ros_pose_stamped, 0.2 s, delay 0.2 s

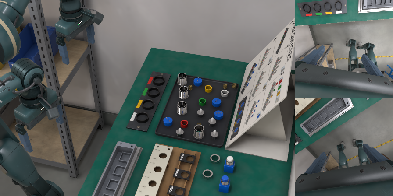R 415 34 242, 0 0 -100, 0 -100 0, 110. L 296 326 282, 0 0 -100, 0 -100 0, 110. Base. Camera 1183 -519 1195, -44 58 -68, 82 57 -4
right_pose: {position: {x: 0.4150, y: 0.0342, z: 0.2415}, orientation: {x: -1.000, y: 0.000, z: 0.000, w: 0.001}}
right_gripper: {position: 0.1100}
left_pose: {position: {x: 0.2957, y: 0.3258, z: 0.2817}, orientation: {x: -1.000, y: 0.000, z: 0.000, w: 0.001}}
left_gripper: {position: 0.1100}
base: {forward: 0.0000, left: 0.0000, turn_left: 0.000}

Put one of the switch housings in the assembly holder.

right_pose: {position: {x: 0.4151, y: 0.0351, z: 0.2414}, orientation: {x: -1.000, y: 0.000, z: 0.000, w: 0.000}}
left_pose: {position: {x: 0.2959, y: 0.3267, z: 0.2812}, orientation: {x: -1.000, y: 0.000, z: 0.000, w: 0.000}}
base: {forward: 0.0158, left: 0.0396, turn_left: 0.000}
